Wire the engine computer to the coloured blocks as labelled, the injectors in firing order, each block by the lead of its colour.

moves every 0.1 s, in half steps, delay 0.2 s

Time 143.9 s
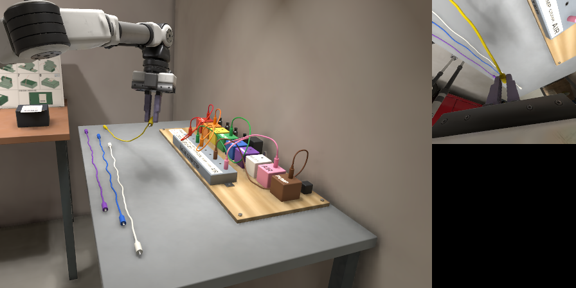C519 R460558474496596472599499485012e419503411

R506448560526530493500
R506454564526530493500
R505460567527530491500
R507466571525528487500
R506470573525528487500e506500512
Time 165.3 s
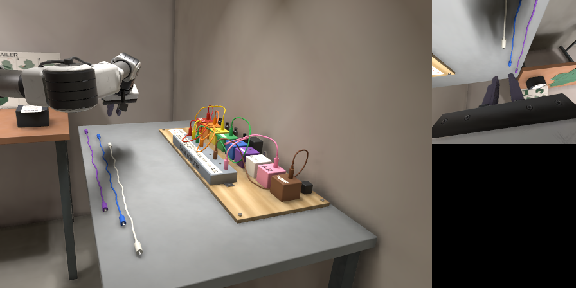C519 R414578539469577555413501450021e428531417

R485568497503522501500
R492556497500510500500
R497532499
R500512500
R500500500500500500500
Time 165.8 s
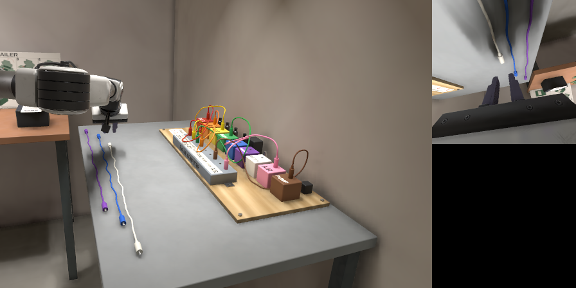C519 R411593539479577561406501466021e427531415

hold
R500502500
R501518502500498500500
R499534503
R499542503500496500500
R498542501
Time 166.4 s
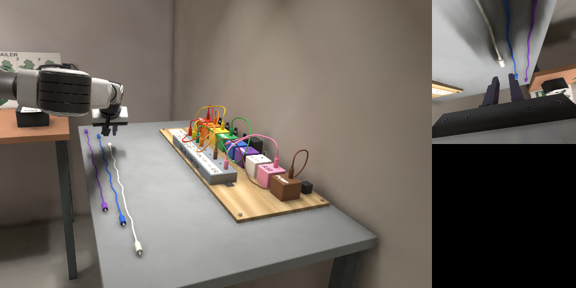C519 R411596539478576561406501465021e428533415

R500536500
R498528501
R500520500
R500514500
hold
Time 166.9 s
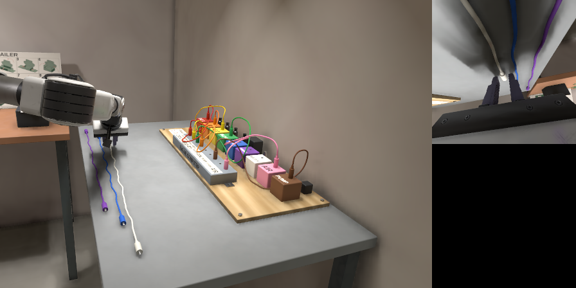C519 R411605539477577560407501464021e428538417

hold
hold
R500500500500500500479
hold
hold
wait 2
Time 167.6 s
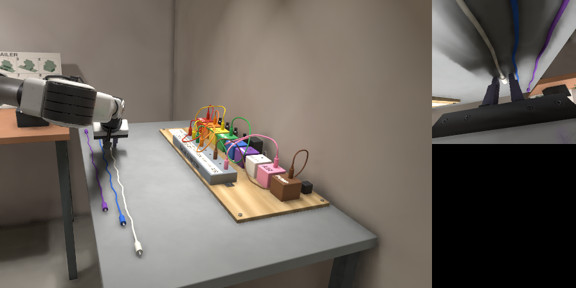C519 R411606539477576560407501464012e428538417

hold
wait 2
R504478498
R509452495497498499500
R520422492491494496500
R527408491483488493500
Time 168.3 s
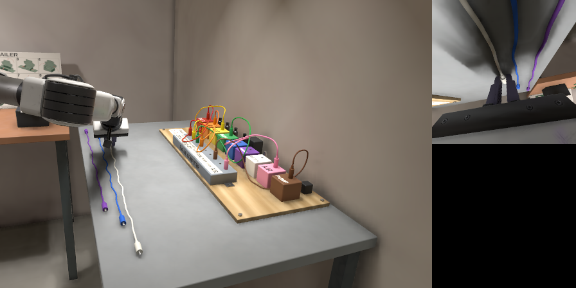C519 R411601539477577560407501464011e428536416

R530410489477482490500
R528420490472478485500
R528426490471478483500
R527428491471478483500
R528430490473476483500e498440548
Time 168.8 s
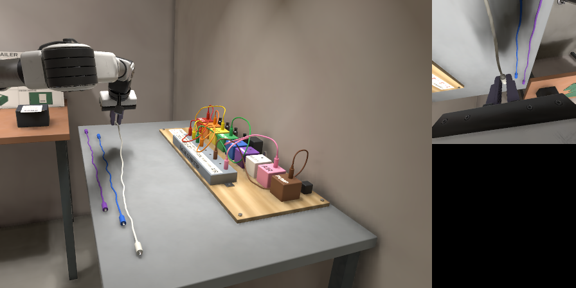C519 R419577536479591537415501448011e429517423

R530432489474476480500e494440548
R531432486474476480500e493452544
R535432484476474479500e500476538
R538436482477474478500e507500535
R544440481479474477500e503494532
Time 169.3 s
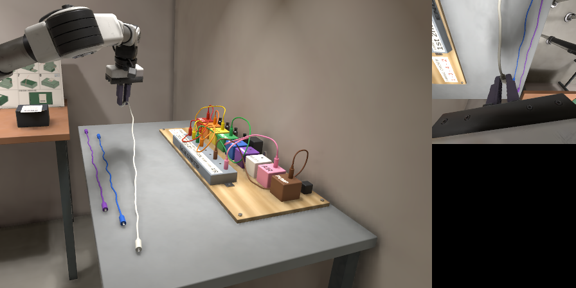C519 R427559532490599511428501430011e428504435

R547444478479474477500e493474526
R551448476481474476500e487462518
R555452471483474475500
R559458470484472474500
R562464468484472474500
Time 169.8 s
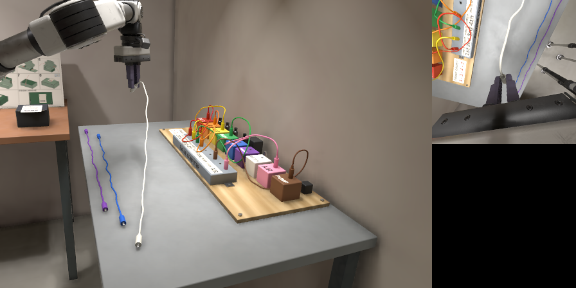C519 R438547527508600496445501417011e426499440

R564470467486470473500
R565478464489470474500e501508475
R567484463491470473500e506522468
R569490464493470474500e500516462
R570492466493470474500e491504457
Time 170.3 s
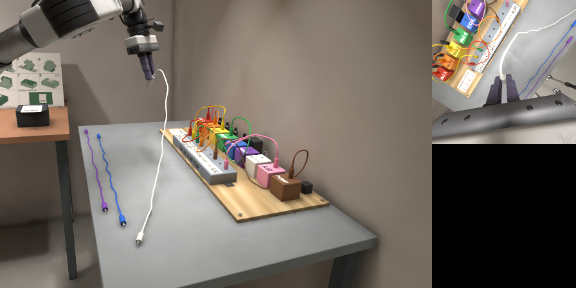C519 R455540518532594490469501405011e425497435

R569496469495470473500e496516453
R571504472495468473500e505542453
R574512477498468474500e506548450
R572518483501468475500e499542451
R569526494503468476500
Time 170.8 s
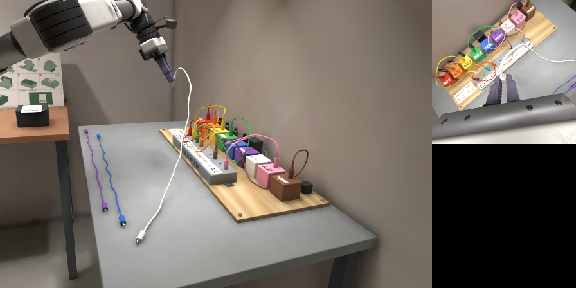C519 R473540510555584498496500400011e425504423

R564536501503466476500
R559548510504466478500
R551556516504466478500
R544572520505468479500
R541588517507472483500
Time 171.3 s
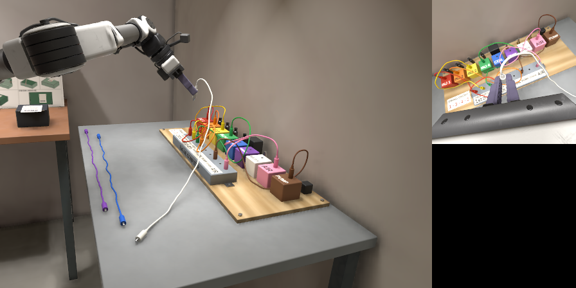C519 R489550511568571518526500403011e424515413

R532604515506482490500e504562487
R524610512503492496500e507550501
R514610509e508550507
R509604504500498500500e508560507
R504580503e505548506
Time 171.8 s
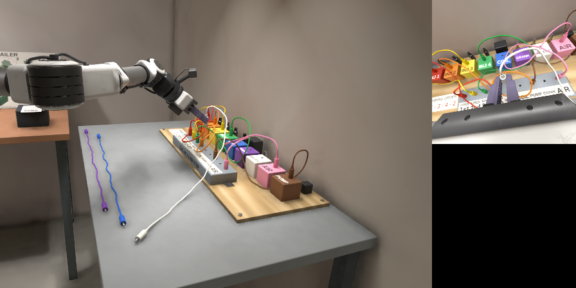C519 R497575514571564530539500408011e426531411

R501554502
R500528500
hold
hold
hold
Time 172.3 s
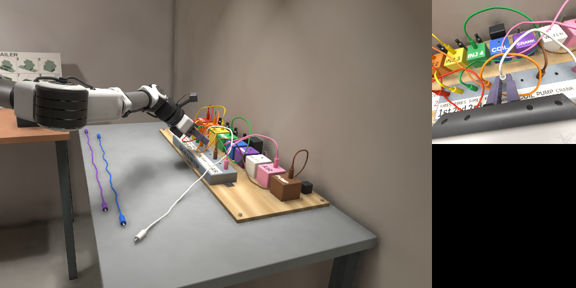C519 R498588514571564530540500408011e426539412

R501502502
R499504503
R499508503
R500510500
R500512500
R499514498
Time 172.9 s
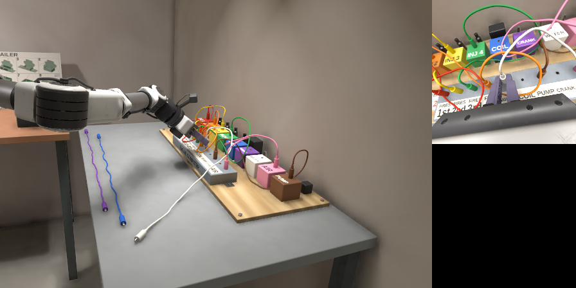C519 R498589515571564530540500408011e427540412

R500522500
R500530500
R501534502
R501542502
hold
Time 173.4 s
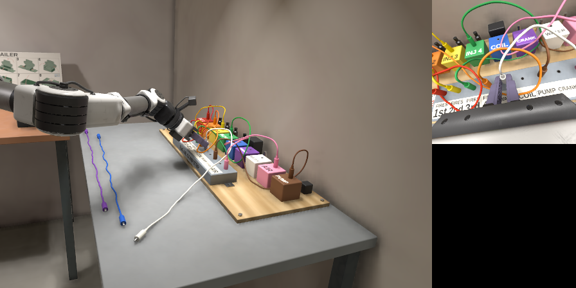C519 R497592514572562531540499408011e426542412

R500534500
hold
hold
R501524502
R501512502e505488509
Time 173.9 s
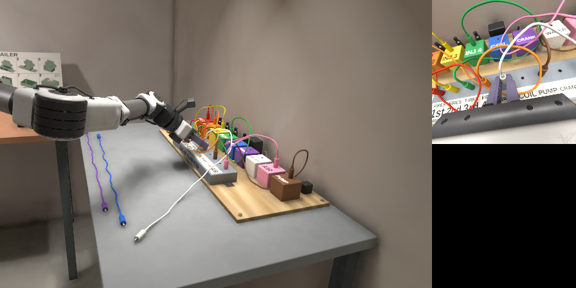C519 R497592514573561531540500408011e426543412

R501504502e505484509
R500498500498502505510e504486507
R500496500e502494504
Re501496502
hold
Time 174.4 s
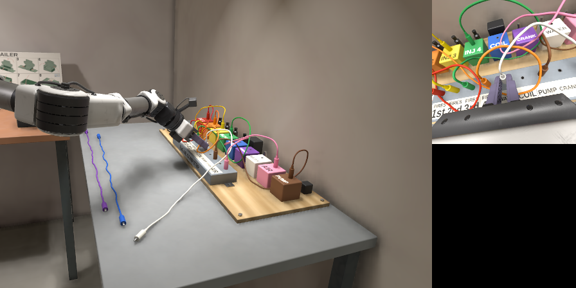C519 R498591514571564530539500408021e427541413

R497496499
R486484494
R469466487
R451442480
R441424474
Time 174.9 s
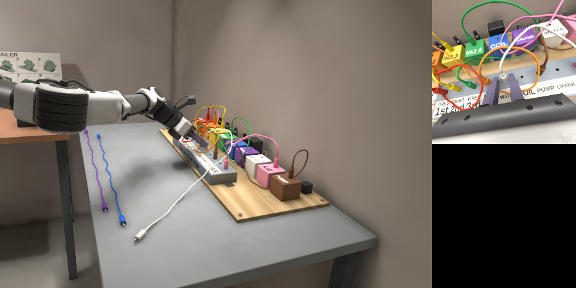C519 R495588513571564530539500408021e426539410

R443410473496496505500e476428463
R448408473489494510500e476412472
R454414463483490515500e470404477
R460426449477488521500e465418471
R469446428473486525500
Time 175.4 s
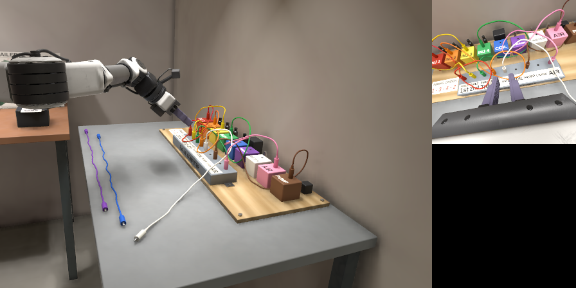C519 R480565505564571528543495410021e419521402

R475464416472484528500
R481480406472484528500
R483488405474486527500
R486494404474486527500
R488500403474486527500
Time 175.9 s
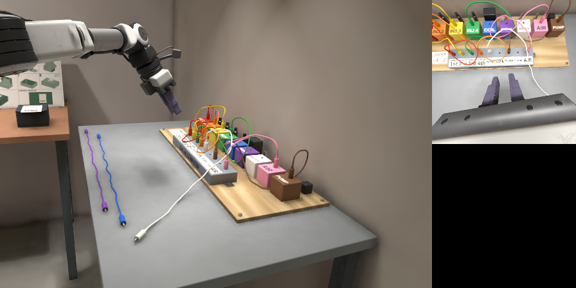C519 R474557485545588517555487418021e409509394

R488502403473486525500
R488504403473486525500
R489506404471486526500
R491508404471486526500
R491512404473486525500
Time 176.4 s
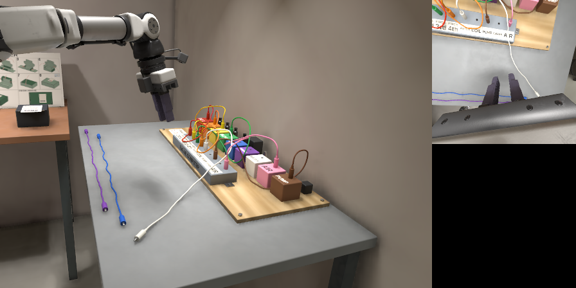C519 R471558460522598499569483429021e403506389

R491514404473486525500
R491516405473486525500
R492520407473486525500
R492526407473486525500
R493530409471484526500
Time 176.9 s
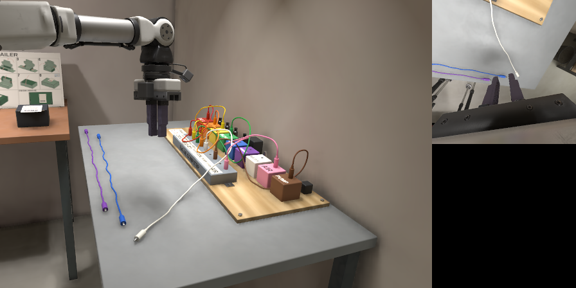C519 R468562435501597477581485443021e401504388

R492538412471484526500
R493546416473486525500
R492556423473486525500
R495566433474486525500
R497580445477488521500
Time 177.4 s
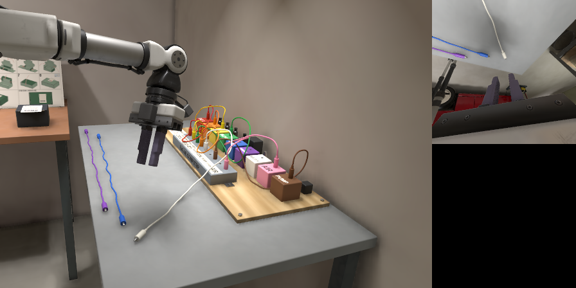C519 R466572413484587453590493457021e403506389

R497588459481490516500
R499580476489494510500
R499560489
R500532496e506510503
R500510500499500498500
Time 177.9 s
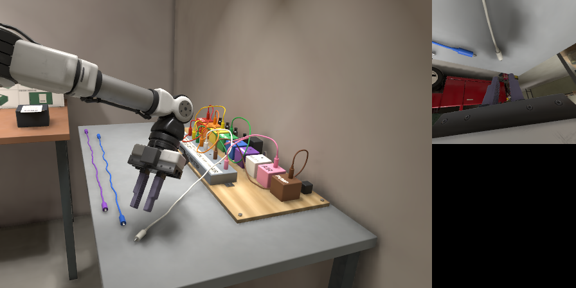C519 R465592404477577441593500464021e409515391

hold
hold
R501518502
R502534504
R500544504
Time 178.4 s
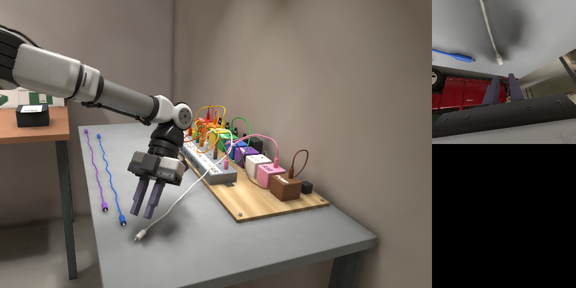C519 R466594404477577440593499464021e410515391

R500542504
R501536502
R500526500
R500520500
R500516500
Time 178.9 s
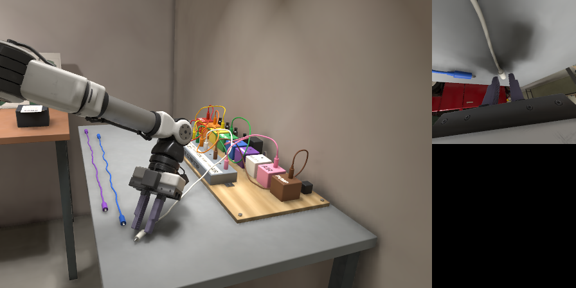C519 R466604404477577440593499464021e412521392

hold
R500504500
R500504500500500500479
hold
hold
hold
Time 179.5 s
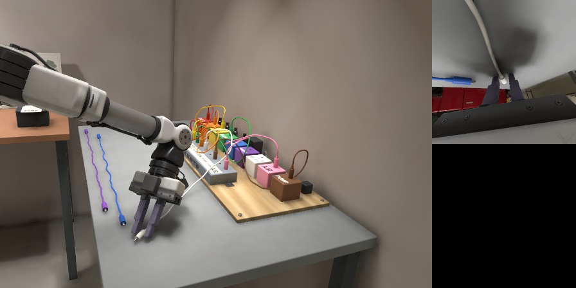C519 R465605404477577440593500464018e412522393

hold
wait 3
R501482502
R500456504502500499500
R495424512504502498500
R490404519506506499500
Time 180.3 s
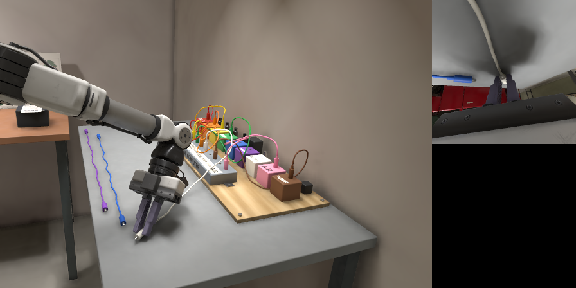C519 R466602405477577440593499464012e412520392

R490394523512512496500
R488394529517516493500
R487394531521518489500
R487394536523520488500
R488400547523520488500
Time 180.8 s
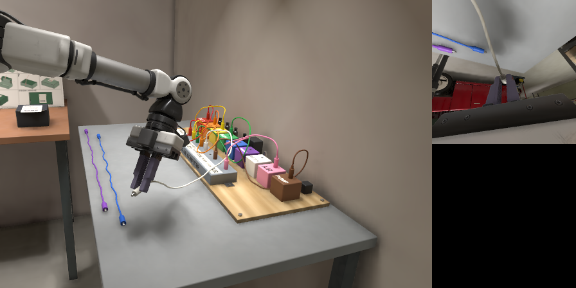C519 R463576411477585452589499454012e404506390

R490410559523520488500
R494422575524518485500
R498434587524518485500
R501452598525518483500
R505466605524518481500
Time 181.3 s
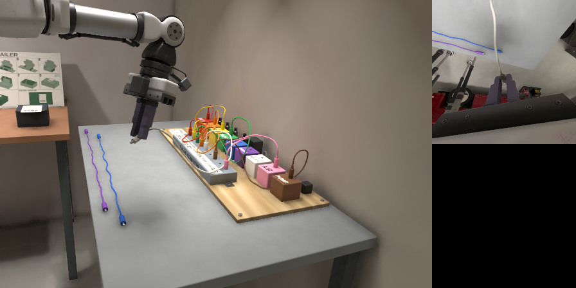C519 R461552430483596477579500439012e398497390

R511480609524518481500e519508510
R520486609524518481500e534534509
R537492602523516479500e539538514
R553494594524516476500e537526524
R571494585523516475500
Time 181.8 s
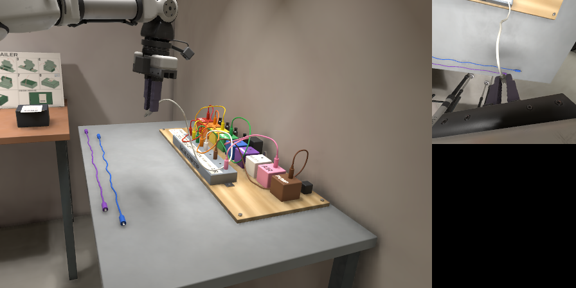C519 R465547455497600497570500428012e404500393

R583494574522516473500
R595498561522516473500
R601500551521516471500
R607500541520516469500
R608500534519514468500
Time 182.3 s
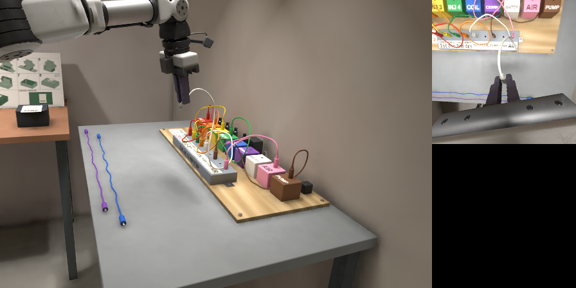C519 R487546473520597515559500419012e413505401

R609502532521514467500
R609504532521514467500
R608506530518514466500
R608508530516514465500
R607514532516512465500
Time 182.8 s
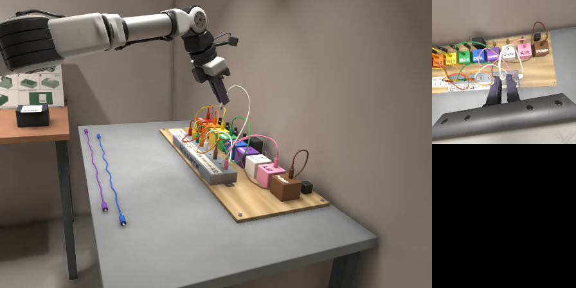C519 R514547482548584527548501412012e420511407

R602524532515512468500
R587548529513510473500
R569572525507506478500
R549594517502504487500
R530606509
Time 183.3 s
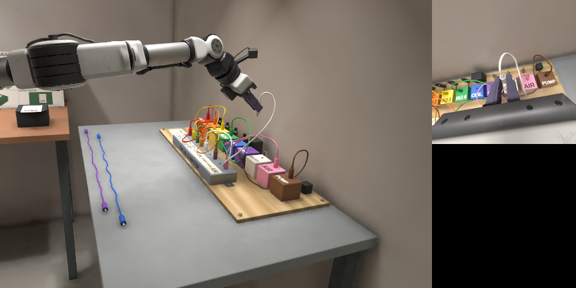C519 R537556490569566530540500408012e427522416

R515608503501500497500
R507600501
R504576500
R502550499
R500524500
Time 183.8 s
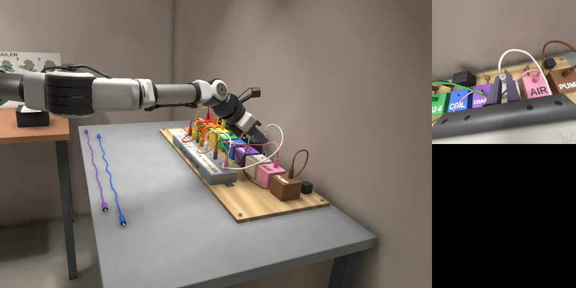C519 R542580492571564530539500408012e429536419

hold
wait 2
R498504501
R496506502
R496508502
R500510500
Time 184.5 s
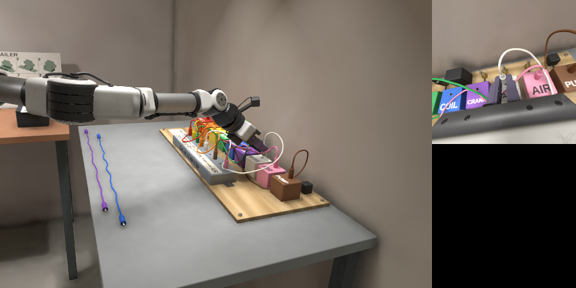C519 R542584492571564530539500408012e429537419

R499514498
R500516500
R500520500
R500528500
R498536501
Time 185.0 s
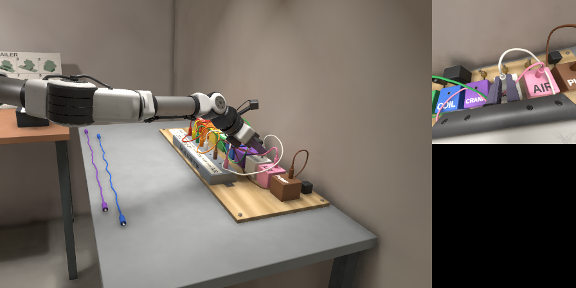C519 R541586492572563530539500408012e429539419

R500542500
R500540500
hold
hold
R498522501
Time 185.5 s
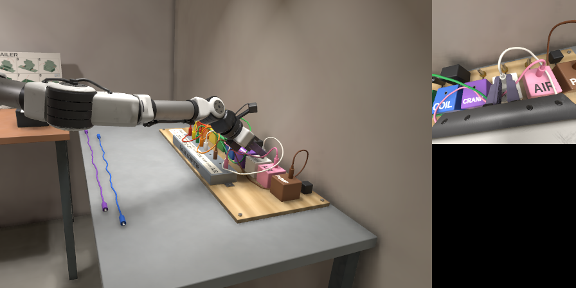C519 R542588492573561531539500408012e429540419

R498512501
R498504501
R498498501498500505510
R498496501
hold
hold
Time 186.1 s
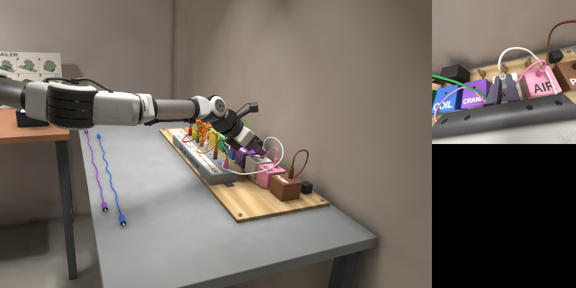C519 R542587492571564530539500408012e429539419

hold
hold
R499498498
R485484492
R468464485
